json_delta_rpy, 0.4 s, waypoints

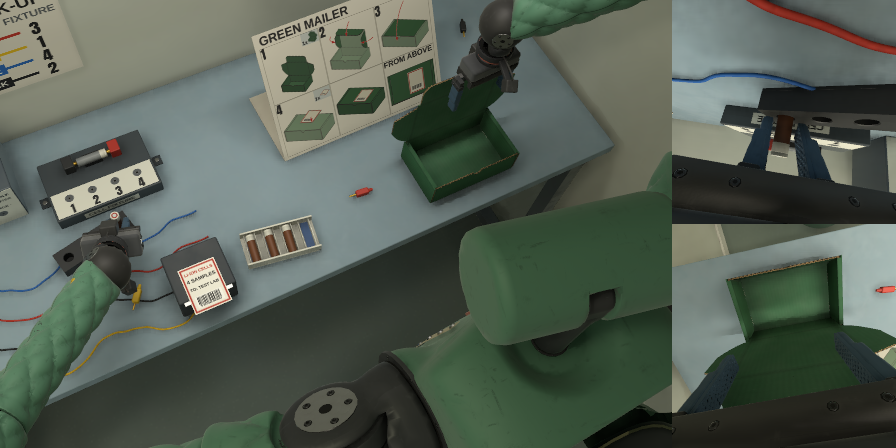R 601 -394 1085, 0 0 -100, 0 100 0, 110. L 760 360 905, 72 -25 -64, 33 94 0, 26. Base. Camera -19 366 2319, 36 -26 -90, -49 -87 6

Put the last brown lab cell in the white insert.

{"right": {"position": {"x": -0.1, "y": 0.0, "z": 0.0}}, "left": {"position": {"x": 0.0, "y": 0.2, "z": 3.8}, "grip": 0.13}}
